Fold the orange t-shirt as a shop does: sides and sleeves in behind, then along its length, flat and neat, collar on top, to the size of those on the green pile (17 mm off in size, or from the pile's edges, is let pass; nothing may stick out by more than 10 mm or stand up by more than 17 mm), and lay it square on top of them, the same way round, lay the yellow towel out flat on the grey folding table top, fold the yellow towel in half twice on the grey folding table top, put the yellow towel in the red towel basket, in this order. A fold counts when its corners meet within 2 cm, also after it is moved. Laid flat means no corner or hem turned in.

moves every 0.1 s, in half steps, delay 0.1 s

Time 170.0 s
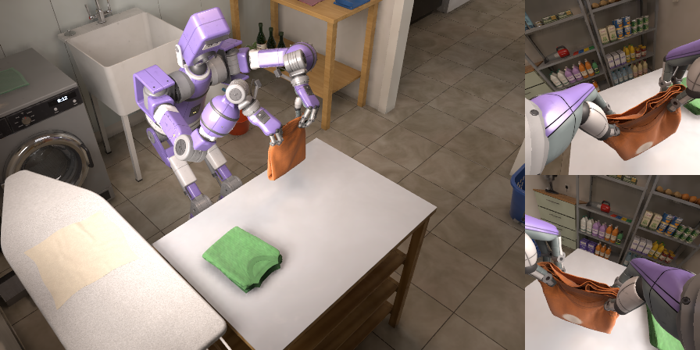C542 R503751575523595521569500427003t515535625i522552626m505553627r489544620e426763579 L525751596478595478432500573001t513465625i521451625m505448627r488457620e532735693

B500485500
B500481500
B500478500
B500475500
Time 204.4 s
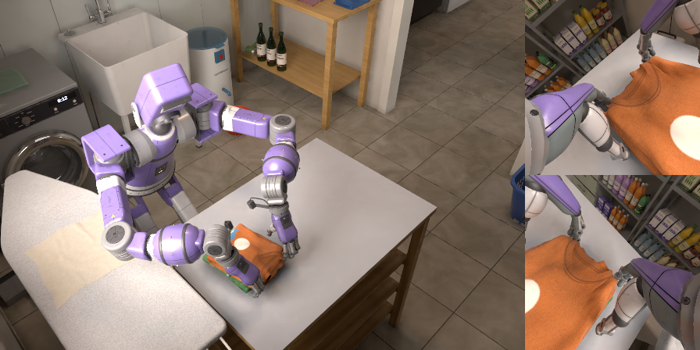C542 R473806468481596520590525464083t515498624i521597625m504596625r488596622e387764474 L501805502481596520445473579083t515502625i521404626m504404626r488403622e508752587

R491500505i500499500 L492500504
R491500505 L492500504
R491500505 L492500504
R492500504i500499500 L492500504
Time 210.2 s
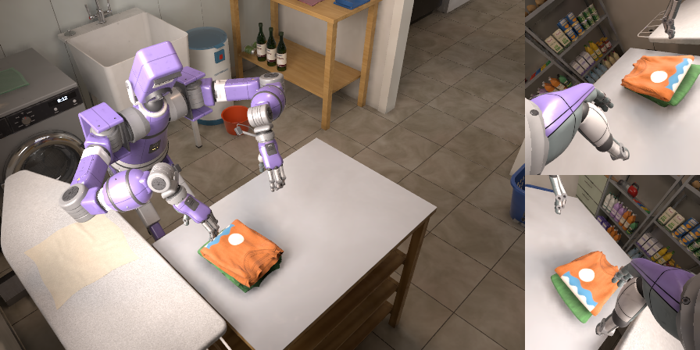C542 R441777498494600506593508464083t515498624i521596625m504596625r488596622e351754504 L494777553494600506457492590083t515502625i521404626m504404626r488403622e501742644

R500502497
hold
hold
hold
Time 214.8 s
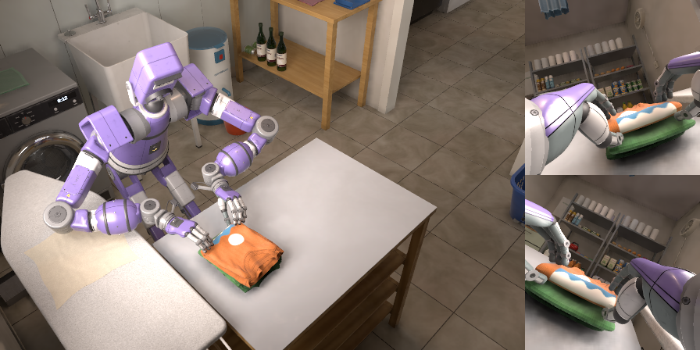C542 R442803502563570467554429454036t515522624i521573625m504573625r488574622e324781515 L463803526520563425446571546036t515478624i521427625m504427626r488426622e492781627

R508500494 L508502494
R507502495 L508502494
R505502494 L508502494
R504502495 Lt499502500
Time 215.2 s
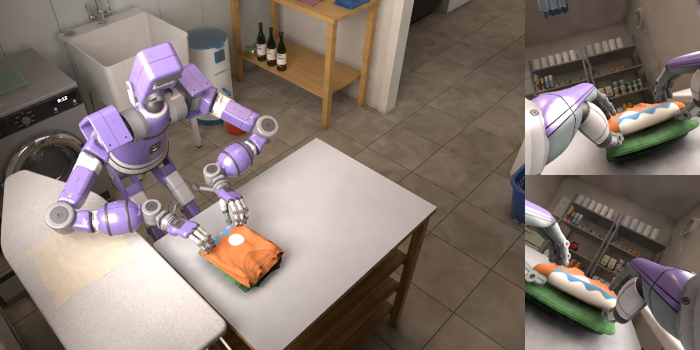C542 R443803501563570467554429454037t515520625i521573625m504573625r488574622e325781515 L464803525520563425446571546037t515479625i521427625m504427626r488426622e492781627

hold
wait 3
R501502498t500505500i500496500m500495500r500495500 Lt499495500i500505500m500506500r500505500
R503502497 L501500498
Rt500506500i500496500m500495500r500495500 L503500497t500494500i500505500m500506500r500505500e503492497
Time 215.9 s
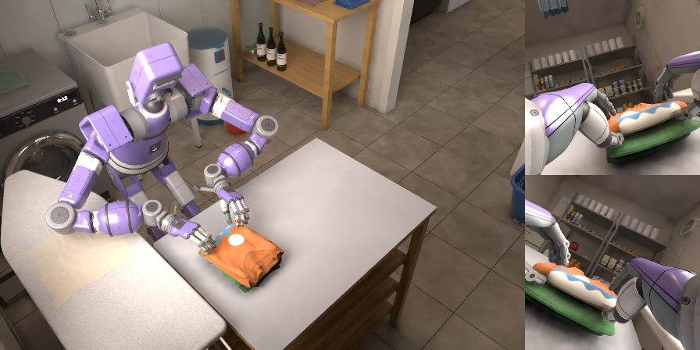C542 R444803500563570467554430454035t515522625i521572625m504572625r488573622e326781515 L465803525520563425446571545035t515478625i521428625m504428626r488427622e492781627

R504498498t500505500i500496500m500495500r500495500 Lt500495500i500505500m500506500r500505500
Rt500505500i500496500m500495500r500495500 L501500498t500495500i500505500m500506500r500505500
R501500498t500505500i500496500m500495500r500495500 Lt500495500i500505500m500506500r500505500
R501500498t500505500i500496500m500495500r500495500 L501500498t500495500i500505500m500506500r500505500
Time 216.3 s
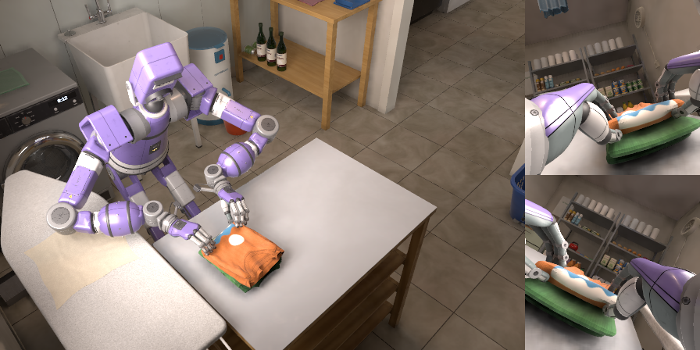C542 R444803500563570467554430454022t515529625i521566625m504565625r488565622e326782515 L465804524520563425446571546021t515471625i521435626m504437626r488434622e493780627

R503500497t500505500i500496500m500495500r500495500 Lt500494500i500506500m500506500r500505500
Rt500505500i500496500m500495500r500495500 L501502498t500494500i500506500m500507499r500505500
R501500498t499506500i500496501m500495500r500495500 Lt500494500i500506500m500507499r500505500
R503502500t499506499i500495500m500494499r500495500 L501500498t500493499i500507499m500507499r500505500
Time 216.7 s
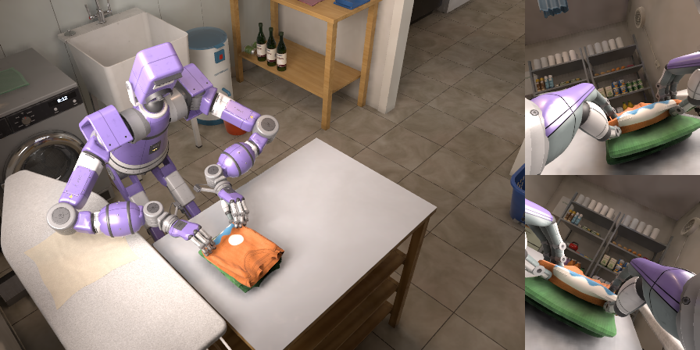C542 R445803499563570467554429454012t516534625i521562625m504559626r488559622e326782515 L466804524520563425446571545009t515466625i521441626m504443626r488441622e493780627

R504502498t499507499i500494499m500494499r500495500 L501500498t500491499i500508499m500507499r500505500
Rt500508499i500492499m500493499r500495500 Lt500496499i500508499m500508499r500505500
Rt499505499m500494499r500494500 Li500508498m500503498r500505500
Rt499502499i500493500m500493499r500494500 Lt500486496m500506496r500506500
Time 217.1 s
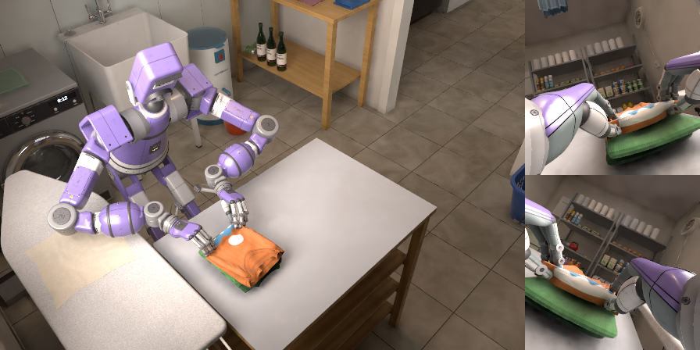C542 R445804499563570467554429454005t516537626i521558626m504556626r488553622e327782515 L466804524520563425446571545006t515466626i521445627m504446628r488447622e493780627

Ri500492499m500497499 Lt502471490i499514494m500509495
Ri500491498 Lt504460482i498521490m501513493
Rt501519494i499490496m501494497 Lt505458479i497523488m501515492
Rt503533487i499484493m501490495 Li497523489
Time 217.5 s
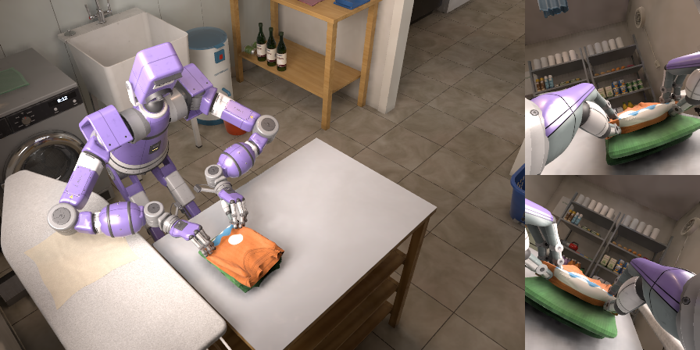C542 R445804499563570467554429454005t515533626i521553627m503553627r487548622e327782515 L466804524520563425446571545003t515465626i522446626m503446627r488452622e493780627

Rt504542480i498478489m501487493
Rt504541480i496478489 Li498524489
Ri494480490
Ri497477489
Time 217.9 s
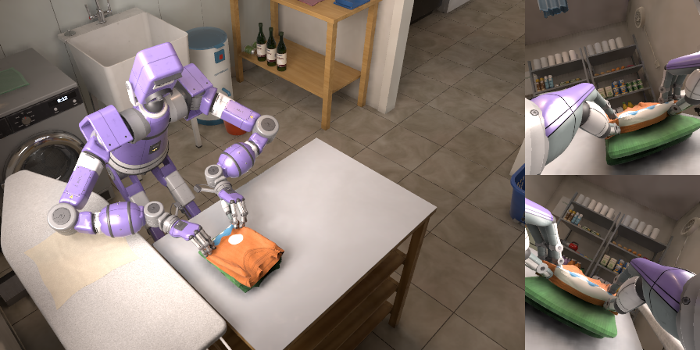C542 R445804499563570467554429454002t515536626i522553626m501553626r487548622e327782515 L466804524520563425446571545002t514463625i521446627m501446627r488453622e492780627

Rt505540480m504486494
Rm504486493
Rt505541480i498475489
hold
Ri498475488
Rt505542479m504485493
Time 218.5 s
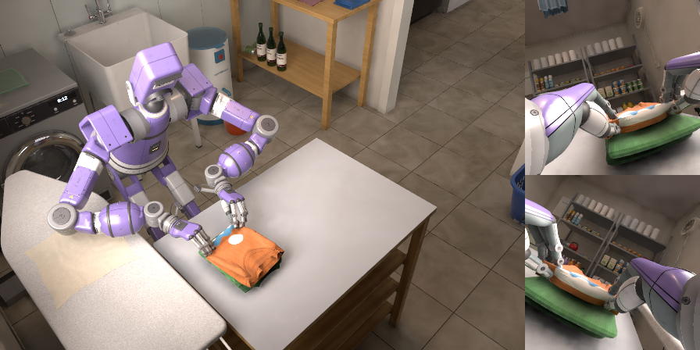C542 R445804499563570467554429454002t515536626i521553626m501552627r487548622e327782515 L466804524520563425446571545002t514463626i521446627m501446627r488453622e493780627

hold
hold
R497498500 L499498502
R495494503 L497496503
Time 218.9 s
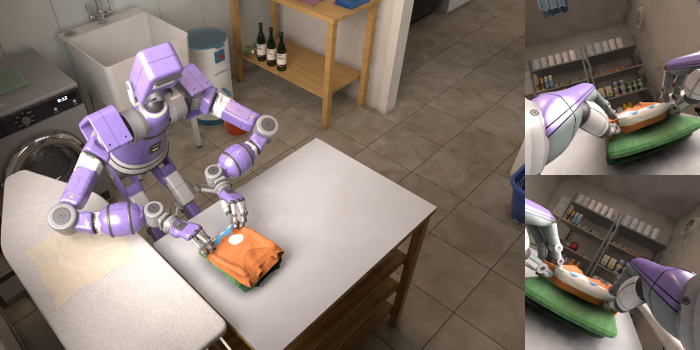C542 R445804499563570467554429454002t517536626i521553626m508553628r487548622e327782515 L466804524520563425446571546002t514463626i521446627m501446627r488453622e493780627

R493494505 L497494503
R495494506 L496494505
R495494506 L495494503
R493494505 L495494503
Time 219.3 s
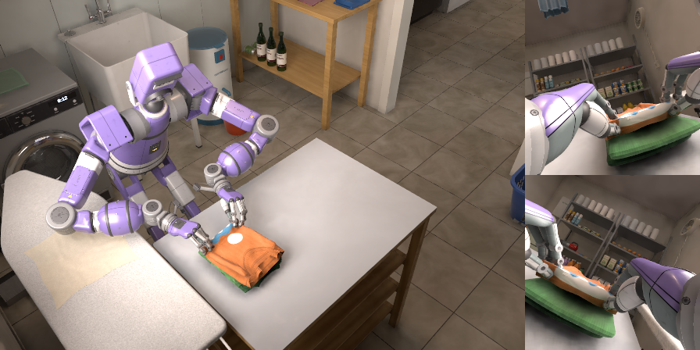C542 R444802500563570467554429454002t517536626i521553626m509553628r487548622e326781515 L465802524520563425446571546002t514463626i521446627m501447627r488453622e493780627

R493496505 L493496505
R492500506 L493500505
R491500508 L493502505
R491500508 L492502506
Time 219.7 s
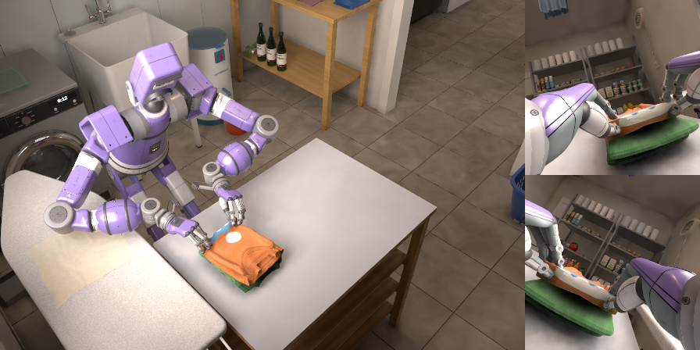C542 R442802501563570467554429454002t517536626i521553626m509553628r487548622e324781515 L464802525520563425446571545002t514463626i521446627m501447627r488453622e493780627

R492502506 L492500506
R491502505 L493500505
R491500505 L493500505
R491500508 L493502505
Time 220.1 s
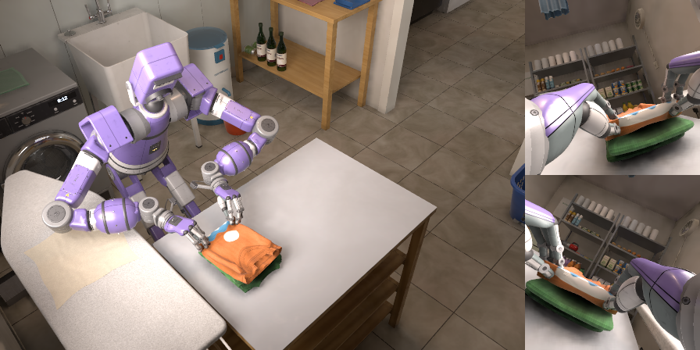C542 R440802503563570467554429454002t517536626i521553626m509553628r487548622e323780516 L462802527520563425446571545002t514463626i521446627m501447627r488453622e492781627

R491502508 L493502505
R492502506 L493500505
hold
hold
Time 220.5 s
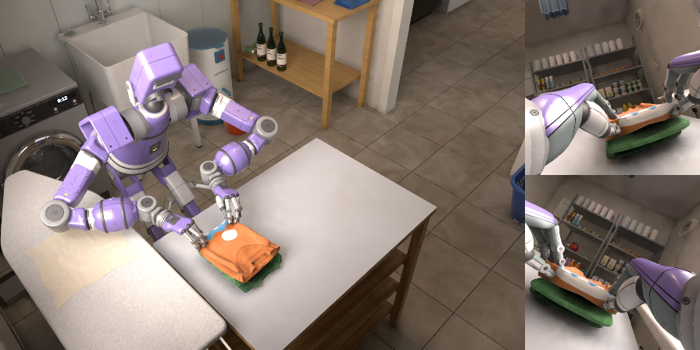C542 R439802504563570467554429454002t517536626i521553626m509553628r487548622e321780516 L461802528520563425446571546002t514463626i521446627m501447627r488453622e492781627

hold
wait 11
Rt502538482i498479490m496487493r500502500 Lt505464483i498521491m504512494r499498500
R497500500t500518492i499494496m496499496r500508500 L499500502t503483493i499506497m503501497r499492500e503494497
Rt498494498i500512500m498510498r499517500 Lt501507498i500488499m501489498r500482500
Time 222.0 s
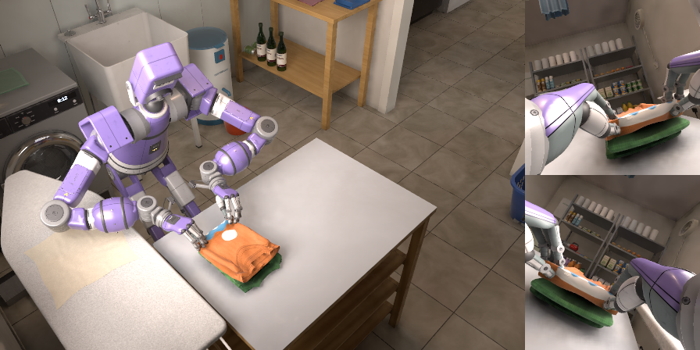C542 R439802504563570467554429454002t516536626i521554626m504553627r487549622e321780516 L461802528520563425446571546003t514463626i521446627m502446627r487452622e492781627

Rt499485499i500516500m501522500r500519500 Lt501515499i500483499m501486499r500480501
R500500500t499482500i500518499m500518499r501512499 Lt500518499i500483498m501485499r501488499
Rt499488500i500510499m500509499r501509499 Lt500511500i500491499m501490500r500491499
Rt500497500i500503499m500501499 Lt500503500i500498500m500496500
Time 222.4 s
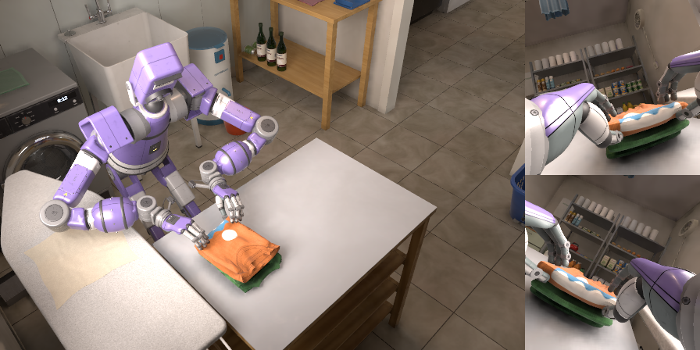C542 R438802504563570467554429454035t515522625i521572626m504573626r488568621e321779516 L461802528520563425446571545034t515478624i521428625m504430625r488432622e492781627

Rt500501500m500499500
Ri500499500m500499500
hold
R499500502 L499500502
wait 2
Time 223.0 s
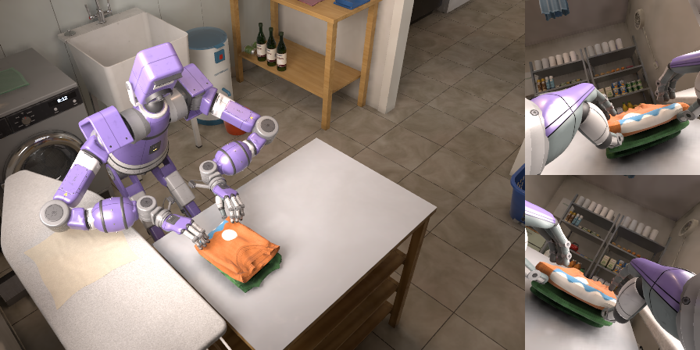C542 R438802505563570467554429454036t515521625i521572625m504572625r488572621e321779516 L460802528520563425446571546036t515479624i521428625m504428625r487427621e492781627

R499498502 L500500500
L497500500
hold
hold
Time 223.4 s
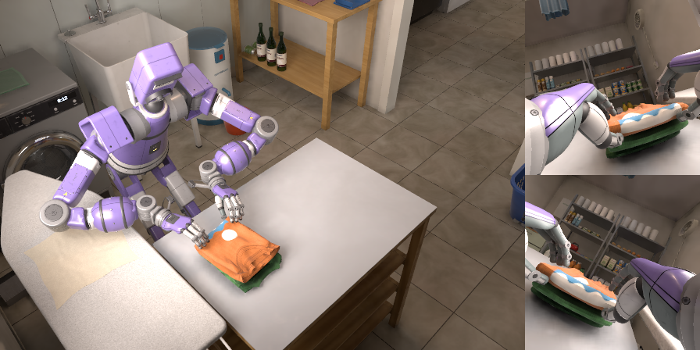C542 R438802505563570467554429454036t515521625i521572625m504572625r488572621e320779516 L460802528520563425446571546036t515479624i521428625m504428625r487427621e492781627

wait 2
R496500502t500499500i500501500m500501500r500502500 L499498502t500501500i500498500m500499500r500498500
R495498503t500493500i500507500m500507500r500507500 L496498505t500507500i500493500m500493500r500493500
R496498505t500488500i500512500m500512500r500512500 L496498505t500512500i500488500m500488500r500488500
R496498505t500486500i500513500m500513500r500513500 L496498505t500513500i500487500m500487500r500487500
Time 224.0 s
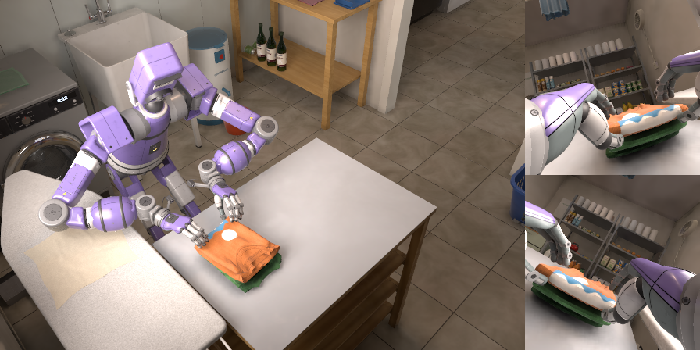C542 R437801505563570467554429454044t515518625i521577625m504577625r488577621e320779516 L459802529520563425446571546044t515483624i521423625m504423625r487423621e492781627

R496498505t500491500 L496496505
R496498505 L496496505
R496498505 L496498505
R495498503 L495498503
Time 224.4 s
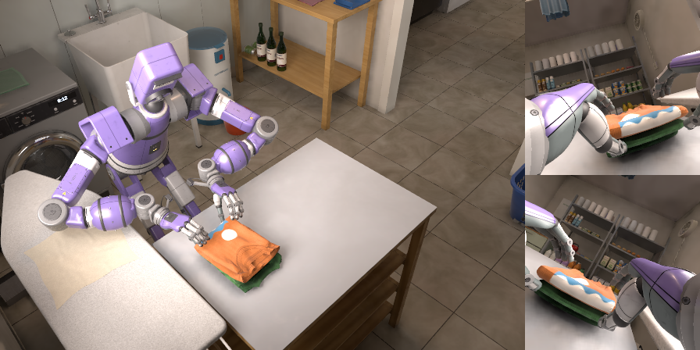C542 R437801506563570467554429454066t515506625i521587625m504587625r488588621e319779517 L459801530520563425446571546066t515493624i521413625m504413625r487412621e492781627

R495498503 L495498503
R496500505 L496500505
R499504502 L499504502
R501508498e503498497 L500508500
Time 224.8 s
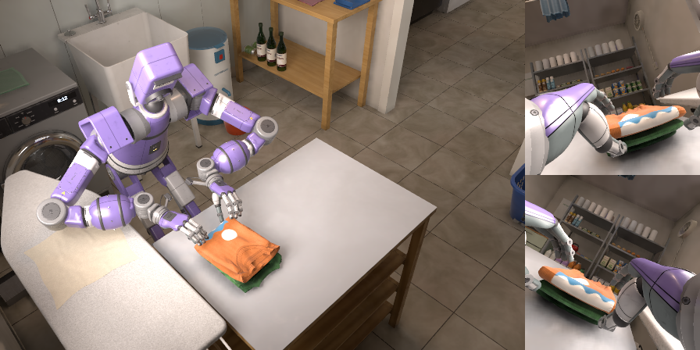C542 R436801507563570467554429454066t515506625i521587625m504587625r488588621e318778517 L458801531520563425446571546066t515494624i521412625m504413625r487412621e492782627

R503512497 L501512498
R503512497 L503512497
R503512500 L503512497
R503510500 L501510498
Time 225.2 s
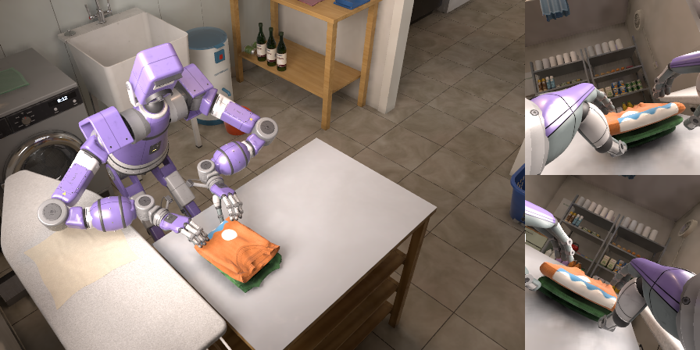C542 R436803507563570467554429454066t515506625i521587625m504587625r488588621e319779517 L458803530520563425446571545066t515494624i521412625m504413625r487412621e492783627

R501506498 L501506498
hold
hold
R500500500
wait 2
R505500497 L505500497e503490497
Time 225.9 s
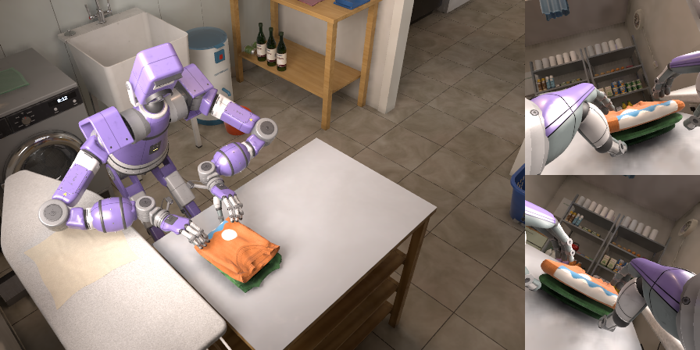C542 R436804506563570467554429454066t515506625i521587625m504587625r488588621e319779517 L458804530520563425446571546066t515494624i521412625m504413625r487412621e491783627

R509500492 L508502494
R512502489 L510502490
R510502490 L510502490
R511500493 L508500494
